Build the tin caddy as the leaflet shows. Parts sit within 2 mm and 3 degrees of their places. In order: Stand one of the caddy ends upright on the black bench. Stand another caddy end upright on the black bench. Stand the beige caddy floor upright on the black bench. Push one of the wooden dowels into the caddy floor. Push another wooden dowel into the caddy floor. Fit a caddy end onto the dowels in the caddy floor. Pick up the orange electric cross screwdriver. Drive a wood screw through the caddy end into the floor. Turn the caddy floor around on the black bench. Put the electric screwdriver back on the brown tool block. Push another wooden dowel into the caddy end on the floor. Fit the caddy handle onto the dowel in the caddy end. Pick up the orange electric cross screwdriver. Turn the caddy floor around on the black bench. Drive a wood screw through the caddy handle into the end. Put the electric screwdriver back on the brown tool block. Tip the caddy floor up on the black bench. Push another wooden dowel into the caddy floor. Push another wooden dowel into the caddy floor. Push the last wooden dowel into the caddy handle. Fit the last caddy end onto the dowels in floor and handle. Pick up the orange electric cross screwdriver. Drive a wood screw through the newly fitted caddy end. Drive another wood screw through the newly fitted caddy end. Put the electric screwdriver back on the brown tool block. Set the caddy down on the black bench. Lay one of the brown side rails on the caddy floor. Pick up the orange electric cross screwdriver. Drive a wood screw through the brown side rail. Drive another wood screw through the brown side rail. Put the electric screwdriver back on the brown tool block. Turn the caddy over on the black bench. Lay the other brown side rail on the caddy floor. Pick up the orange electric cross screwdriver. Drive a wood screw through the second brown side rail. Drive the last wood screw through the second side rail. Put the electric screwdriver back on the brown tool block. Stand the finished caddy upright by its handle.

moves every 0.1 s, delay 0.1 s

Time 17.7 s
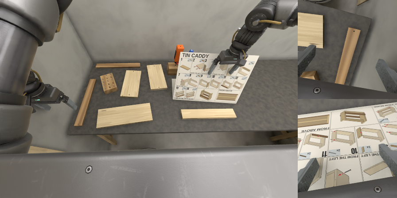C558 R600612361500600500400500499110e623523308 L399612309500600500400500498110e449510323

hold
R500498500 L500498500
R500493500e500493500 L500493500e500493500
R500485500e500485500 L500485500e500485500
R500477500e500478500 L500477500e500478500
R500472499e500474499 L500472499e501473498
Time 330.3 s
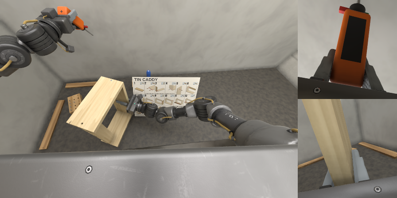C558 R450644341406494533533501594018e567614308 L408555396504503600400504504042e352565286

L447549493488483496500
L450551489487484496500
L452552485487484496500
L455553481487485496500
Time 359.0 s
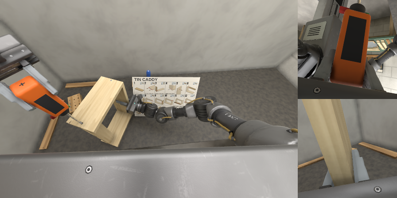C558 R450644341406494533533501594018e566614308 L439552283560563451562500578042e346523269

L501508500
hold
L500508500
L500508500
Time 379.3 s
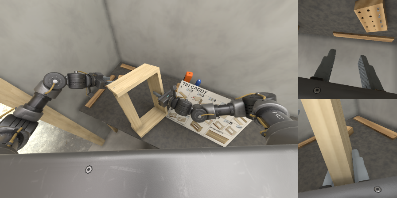C558 R509644356439539569576503565018e612596305 L434638368543565563417500556042e367605275

R491507508484499489500 L450520455501467500500
R493501506484499489500 L457517460501472500500
R496491504483499489500 L467513469500478500500
R498473502483503492500 L481507483500487500500
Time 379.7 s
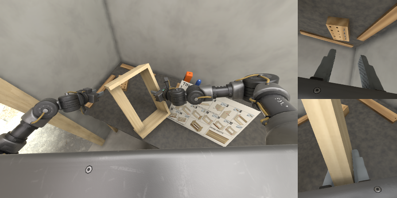C558 R506646359449564557576502565018e605580318 L416644352516564575402500520042e360608252

R501461500483508494500
R505453502484515497500
R509451504484519499500
R515461508485521501500
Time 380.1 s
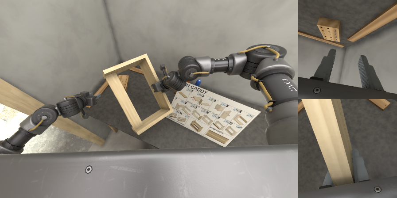C558 R510629360469582547589508545018e593558328 L414645351512564576401500516042e360608250

R520477512485521501500
R522501513486521501500
R520521512486521501500
R515538507486521501500
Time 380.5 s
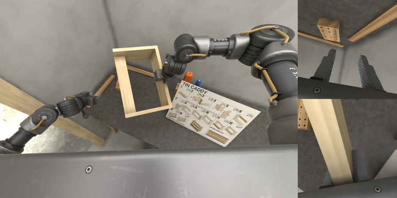C558 R518631365483591539598511517018e587552331 L414645351512564576401500516042e360608250

R508545502485521501500
R503547498486521501500
R501547496486520501500
R501548496487520502500
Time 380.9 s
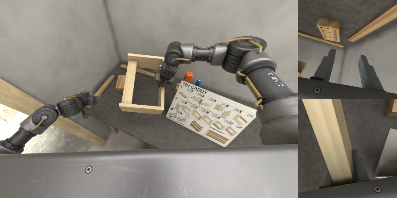C558 R521650365497598521599506484018e577563332 L414645351512564575401500516042e360608250

R500548496487520502500
R500545497490518502500
R499540498493513502500
R498530499497507502500
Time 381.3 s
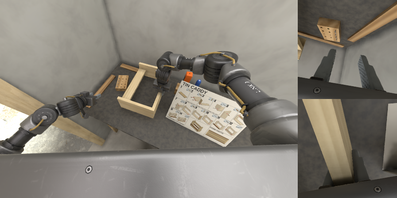C558 R522670364503600503591499458018e564576330 L414645350512565575401500516042e360608249

R498519499 L500499498
R498508500503500504500
hold
hold
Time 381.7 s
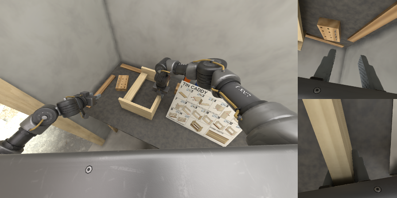C558 R522676364503600502590498456018e562579329 L414645350512564575401500516042e360608250

hold
R498497501503499503500
R498497501504500503500
hold
